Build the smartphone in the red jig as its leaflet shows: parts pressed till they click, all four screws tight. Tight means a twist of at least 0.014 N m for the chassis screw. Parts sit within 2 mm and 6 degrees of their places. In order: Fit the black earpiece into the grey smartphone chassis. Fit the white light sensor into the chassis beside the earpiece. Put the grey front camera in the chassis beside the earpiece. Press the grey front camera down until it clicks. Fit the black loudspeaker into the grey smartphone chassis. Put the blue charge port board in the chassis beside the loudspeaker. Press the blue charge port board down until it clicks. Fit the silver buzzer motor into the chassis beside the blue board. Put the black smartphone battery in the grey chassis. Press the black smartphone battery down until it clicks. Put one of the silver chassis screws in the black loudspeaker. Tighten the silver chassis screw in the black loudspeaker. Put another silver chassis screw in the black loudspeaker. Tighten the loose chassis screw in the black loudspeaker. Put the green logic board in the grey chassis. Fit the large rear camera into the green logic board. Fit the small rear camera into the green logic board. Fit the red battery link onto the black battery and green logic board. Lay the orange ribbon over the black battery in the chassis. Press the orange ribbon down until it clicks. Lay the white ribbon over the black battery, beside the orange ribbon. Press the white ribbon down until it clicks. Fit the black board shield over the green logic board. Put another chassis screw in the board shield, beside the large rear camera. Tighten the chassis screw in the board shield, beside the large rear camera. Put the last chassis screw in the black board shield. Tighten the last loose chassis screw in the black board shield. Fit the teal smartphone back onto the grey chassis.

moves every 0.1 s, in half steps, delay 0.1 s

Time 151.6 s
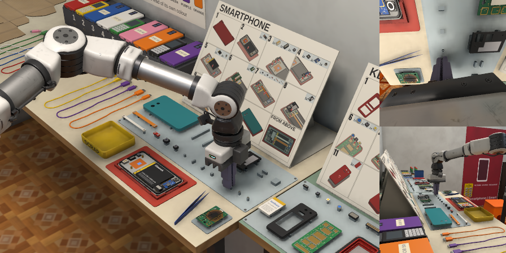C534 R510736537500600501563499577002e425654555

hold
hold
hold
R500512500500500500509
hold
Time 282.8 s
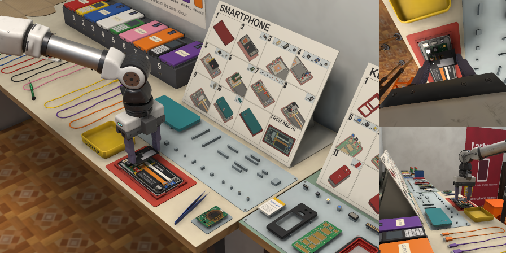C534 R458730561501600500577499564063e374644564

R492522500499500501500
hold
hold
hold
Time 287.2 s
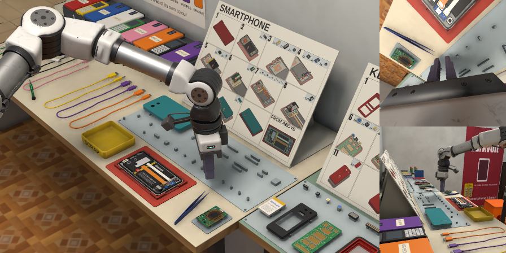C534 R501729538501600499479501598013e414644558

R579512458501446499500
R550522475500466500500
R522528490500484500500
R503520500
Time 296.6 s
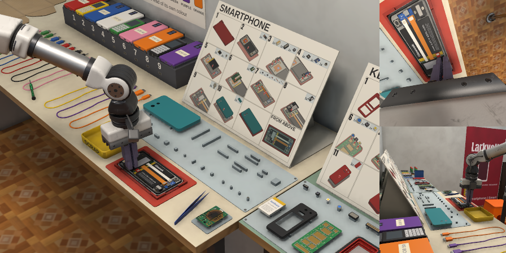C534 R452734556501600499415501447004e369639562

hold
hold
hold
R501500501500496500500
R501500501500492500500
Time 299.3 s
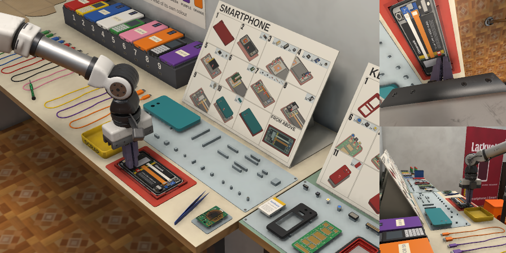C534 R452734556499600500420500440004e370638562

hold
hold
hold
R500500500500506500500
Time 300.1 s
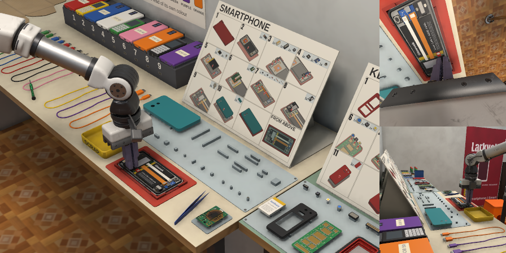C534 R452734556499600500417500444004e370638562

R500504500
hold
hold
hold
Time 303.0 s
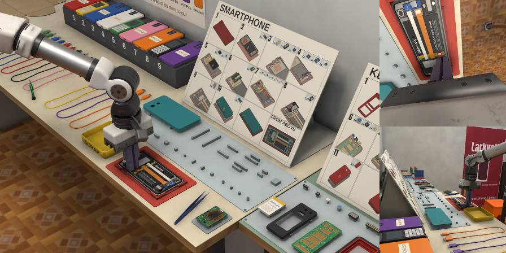C534 R453735556499600500425500434004e371638562

hold
hold
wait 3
R499500499500506500500
R496500499501542501500
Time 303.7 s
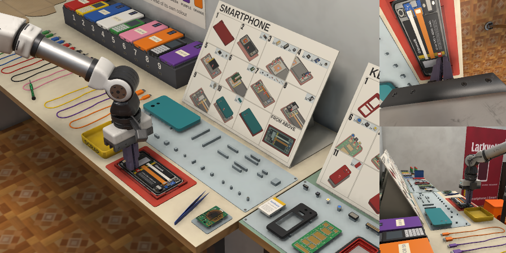C534 R453735556500600500425500434004e371638562

R494500497501582501500
R493500499501604501500
R493500499501610501500
R494500500501610501500
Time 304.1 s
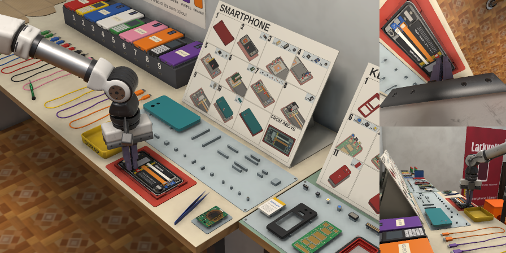C534 R452735556500600501404500473004e370639562

R494500500501604501500
R496500502501568501500
R497500500500528500500
hold
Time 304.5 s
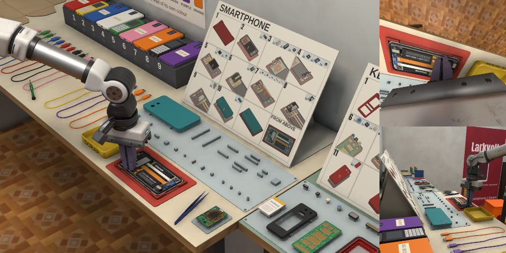C534 R451735556500600502408500540004e368641562

hold
R499500501500500500510
R499500501501500501505
hold
hold
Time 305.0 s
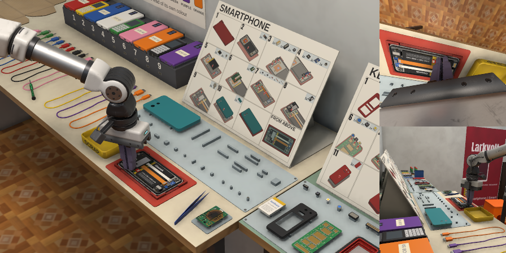C534 R451735556501600502409500540004e368641562

hold
hold
hold
R501496499
R501494499500508500500
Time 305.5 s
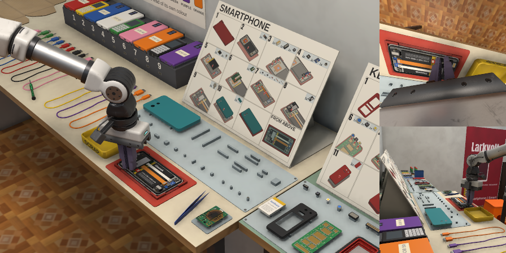C534 R451735556500600502408499540007e368641562

R504494501499548501500
R506498503499592501500
R510500504500618503500
R509500502501624501500
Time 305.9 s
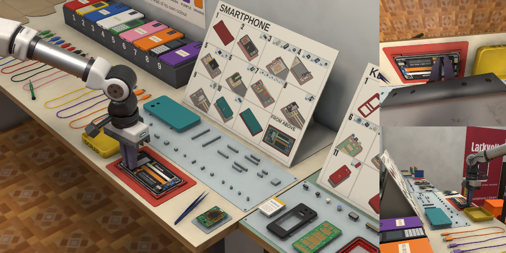C534 R452734556500600501432499573007e368641563

R510500504501626501500
R507500504500618503500
R506500503500578503500
R501500501500532500500
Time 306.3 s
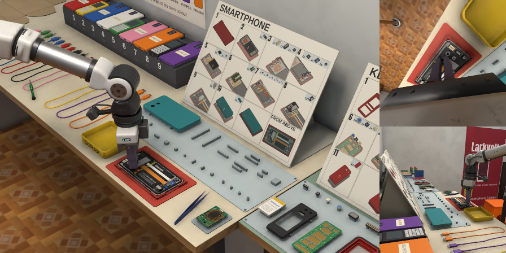C534 R454734557500600502512498599007e369644563

R500500500
hold
hold
R500502500
R500506500
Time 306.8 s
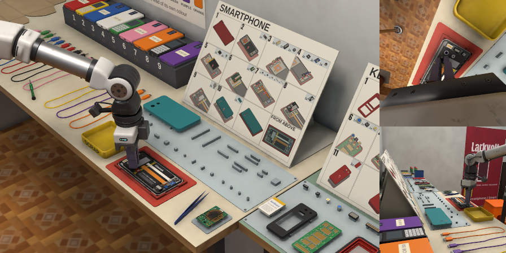C534 R454734557500600502514498599007e369644563

R500510500
R500510500
hold
hold
R500504500500500500497
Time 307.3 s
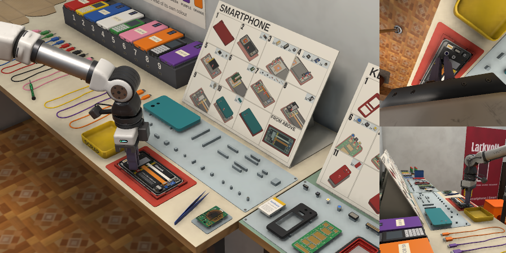C534 R454735557501600502514498599007e369645564

hold
hold
hold
hold
hold
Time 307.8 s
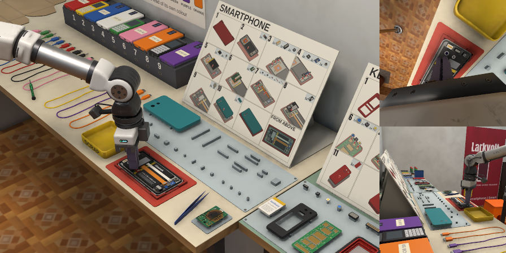C534 R454735557500600502514498599003e369645564

hold
hold
R499502499500524500500
R498502496501568501500
R497504494501602501500
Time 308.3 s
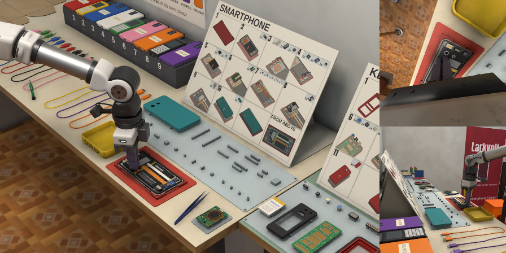C534 R454735557501600502532498595003e369645564

R495504493501616501500
R494504495501618501500
R493504496501618501500
R491504498501618501500
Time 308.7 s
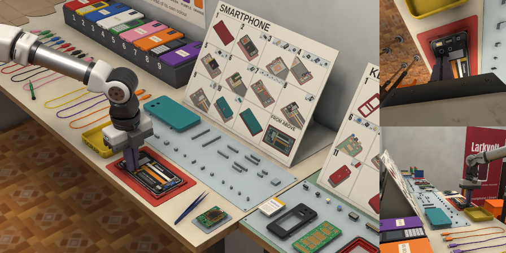C534 R453735555502600502590498543003e367646564

R493504499501620501500
R492504500501620501500
R493504502501618501500
R494504503500594500500
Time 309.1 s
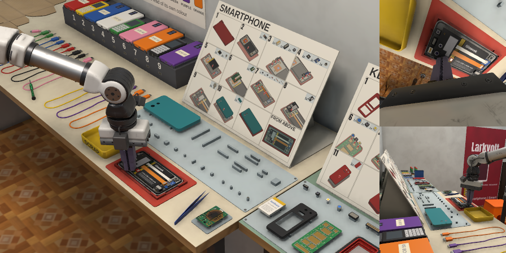C534 R451735555502600501596498474003e365647563

R499504501500552500500
R500504500
hold
hold
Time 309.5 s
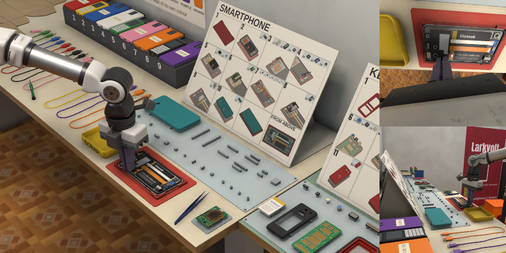C534 R450735556502600501583499444003e364647563

R500504500500500500505
R501502499
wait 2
R501502501499476499500
R506502500499434499500
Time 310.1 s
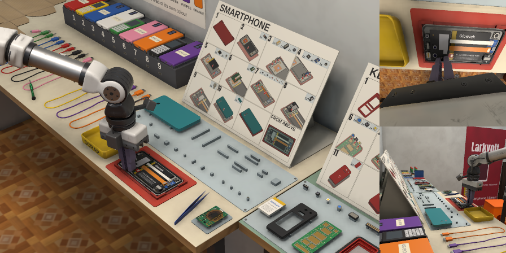C534 R451735555502600501583499444007e364647563

R507500498499398499500
R507498498499384499500
R507498501499382499500e510498501
R507498504499382499500
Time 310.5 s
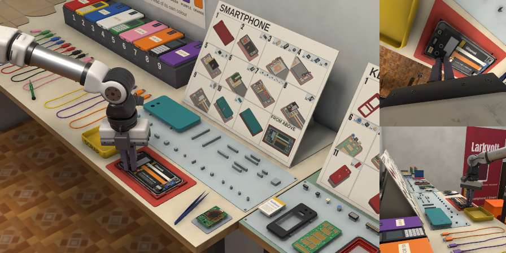C534 R452735555502600502600498499007e366646563

R507498504499382499500
R506500505499382499500
R505502507499384499500
R503504506499384499500
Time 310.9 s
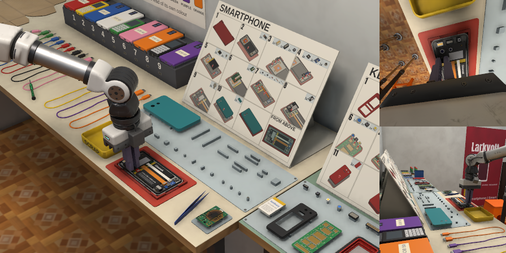C534 R453734556501600502569498572007e368646564

R503504506499408499500
R502504504500450500500
R500504503500484500500
hold
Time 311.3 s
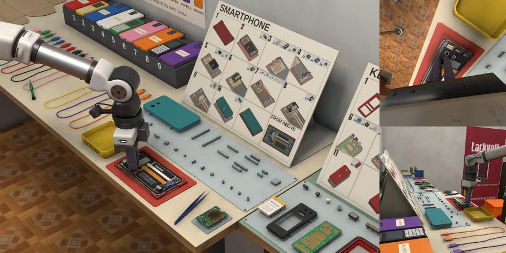C534 R453735557500600502515498599007e369645564

hold
R501502501500502500497
hold
hold
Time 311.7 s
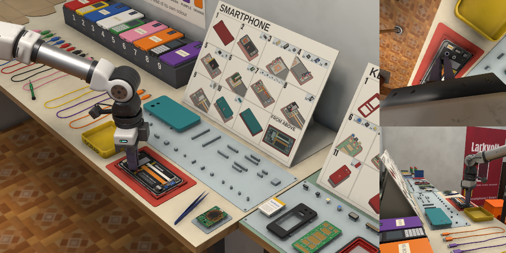C534 R453735557500600502514498599007e369645564

hold
hold
hold
hold
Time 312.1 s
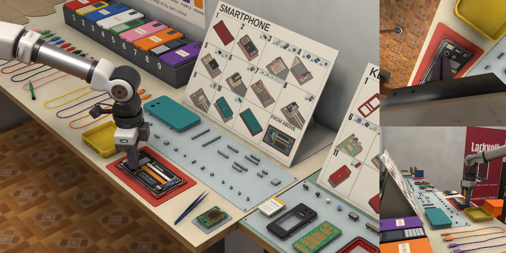C534 R453735557500600502514498599003e369645564

hold
R499502499501524499507
R498502496501566499500
R497502494501602501500
